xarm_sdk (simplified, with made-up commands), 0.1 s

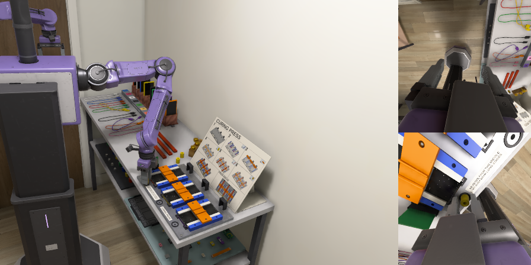R -137 -420 26, 0 0 -100, -84 54 0, 29. L 515 -46 374, 0 0 -100, 0 -100 0, 94. Base. Camera -1299 -196 923, 82 -32 -48, -32 -94 9
right.set_servo_cartesian([-136.8, -419.7, 25.7, -179.7, 0.1, -122.5])
right.set_gripper_position(266)
left.set_servo_cartesian([514.8, -45.9, 373.9, 180.0, 0.0, 0.0])
left.set_gripper_position(850)
base.move(0.0, 0.0, 0.0)

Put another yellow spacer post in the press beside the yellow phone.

right.set_servo_cartesian([-129.8, -428.1, 64.6, -179.7, 0.0, -122.7])
left.set_servo_cartesian([514.8, -45.7, 373.9, 180.0, 0.0, 0.0])
base.move(-0.1, 0.0, 0.0)
